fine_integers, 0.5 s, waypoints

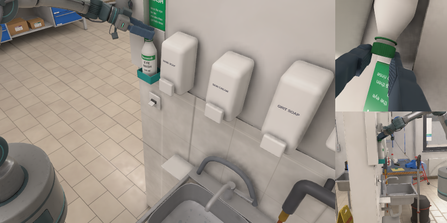R 7 717 1524, 53 72 -45, -80 59 0, 33. Camera 748 12 1950, -51 57 -64, 73 68 2
671,71702,152401,-9369,18608,5838,3325

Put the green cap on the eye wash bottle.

754,71842,152258,-9405,18668,5783,142
